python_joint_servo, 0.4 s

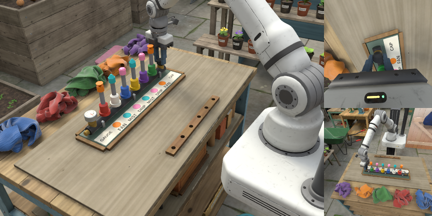R joints 16 48 82 0 50 79, 667 -176 88, 0 0 -100, -100 8 0, 28. Torso joints 537. Base. Camera -104 746 752, 51 -61 -61, -78 -62 -4
arm.servo_j([0.282, 0.837, 1.424, -0.002, 0.879, 1.374])
arm.gripper.move(0.028)
torso.move(0.537)
base.move(0.000, 0.000, 0.000)

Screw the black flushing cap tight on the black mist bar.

arm.servo_j([0.284, 0.835, 1.425, -0.002, 0.881, 1.960])
arm.gripper.move(0.043)
